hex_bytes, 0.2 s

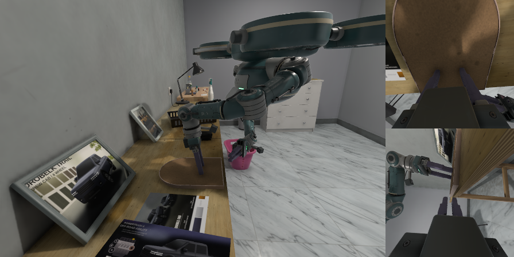R 148 390 728, -60 0 -80, 0 100 0, 10. L 13 383 646, 17 99 -2, 10 0 100, 50. Camera 409, -2 32 95, 100 5 0

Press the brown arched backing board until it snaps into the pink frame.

8278246E28059F08017E777791A7FE7D38057155F6
